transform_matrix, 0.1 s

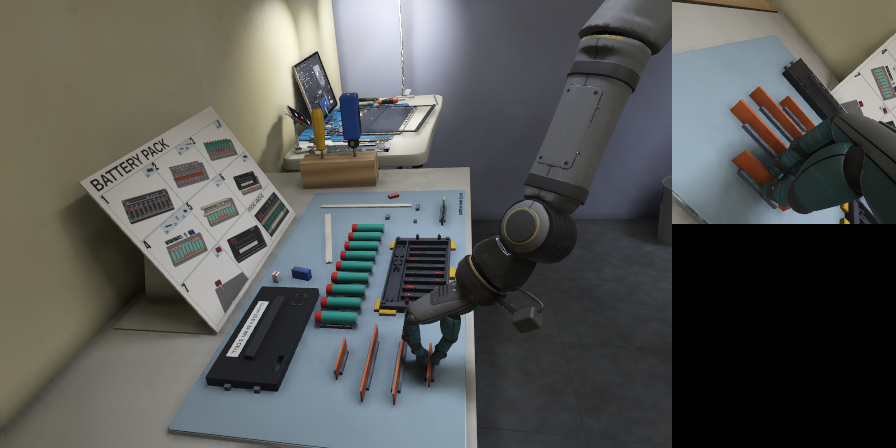R 557 -4 26, 8 -3 -100, 96 -27 9, 0, tips 13 34 105, 18 45 106, 3 45 105. Base. Camera 655 487 481, 0 -89 -45, -99 6 -12
matrix: 0.272 0.959 0.084 0.557 0.962 -0.270 -0.028 -0.004 -0.004 0.089 -0.996 0.026; gripper: 0.000; thumb: 0.013 0.034 0.105; index: 0.018 0.045 0.106; middle: 0.003 0.045 0.105
base: 0.000 0.000 0.000

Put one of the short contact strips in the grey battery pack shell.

matrix: 0.272 0.959 0.084 0.557 0.962 -0.270 -0.028 -0.003 -0.004 0.089 -0.996 0.033; thumb: 0.014 0.042 0.102; index: 0.018 0.039 0.104; middle: 0.003 0.043 0.104
